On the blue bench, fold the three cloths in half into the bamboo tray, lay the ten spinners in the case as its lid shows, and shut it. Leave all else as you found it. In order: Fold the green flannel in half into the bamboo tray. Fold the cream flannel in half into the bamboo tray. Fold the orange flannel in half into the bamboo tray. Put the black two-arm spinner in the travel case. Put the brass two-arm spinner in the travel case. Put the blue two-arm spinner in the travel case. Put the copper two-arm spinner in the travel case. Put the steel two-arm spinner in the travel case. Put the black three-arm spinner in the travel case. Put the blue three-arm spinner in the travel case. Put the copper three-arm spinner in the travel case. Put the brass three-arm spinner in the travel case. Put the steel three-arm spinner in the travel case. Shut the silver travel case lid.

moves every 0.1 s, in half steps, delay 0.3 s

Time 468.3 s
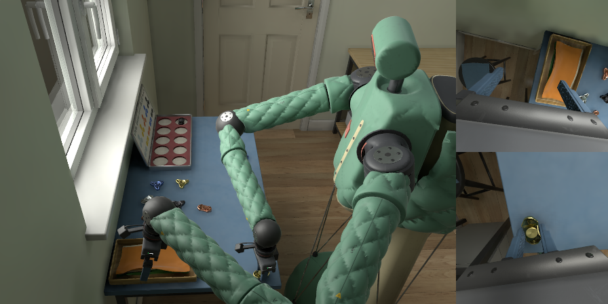C539 R541803456500600500478500598030e514729578 L449755432474597499495500600110e557702349

R495452518500506500500
R485454535500512500500
R478462549500516500500
R470472563500520500500
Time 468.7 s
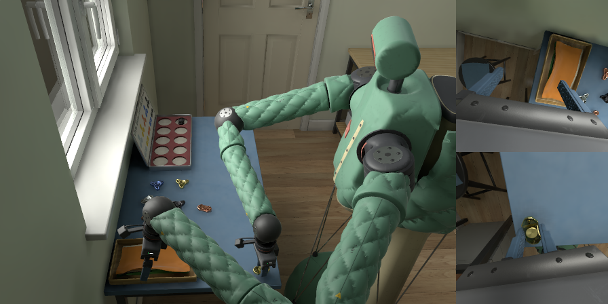C539 R540797457500600500479500598030e513725579 L449755432474597499495500600110e557702349

R463482573500522500500e501490572
R461490580500524500500e503490582
R459494584502524500500
R457496588502526500500
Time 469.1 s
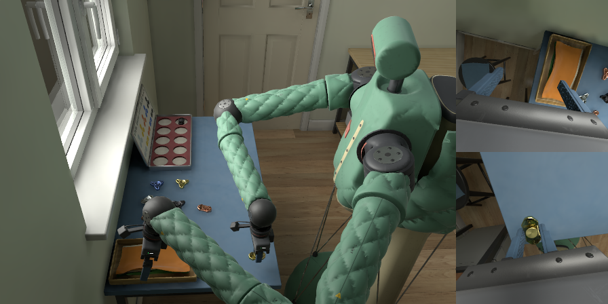C539 R535789467500600499490501600030e512722590 L449755432474597499495500600110e557702349

R455498590500526500500
R457498590500526500500
R457496588500526500500e521496581
R457496586500524500500e523492577
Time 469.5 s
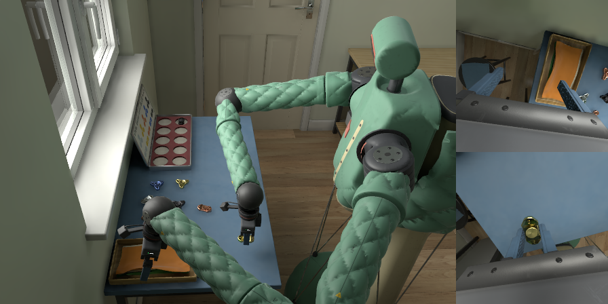C539 R525788487500600500511500599030e515720614 L449755432474597499495500600110e558702349

R457498586500524500500e525492575
R459498586500526500500
R457496588500526502500
R457496590502526502500
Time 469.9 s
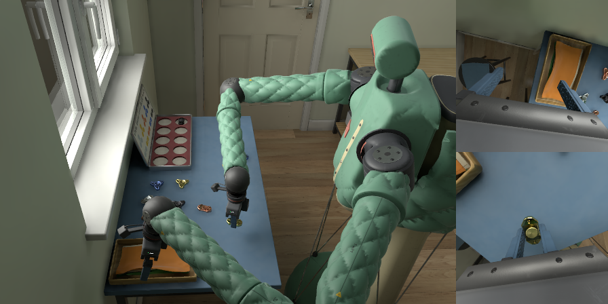C539 R515788506500600500530500596030e521719633 L449755432474597499495500600110e558701349

R457498590502526500500
R457498586500524500500e532494561
R455496588500526500500e534492563
R457496586500526500500e534494555
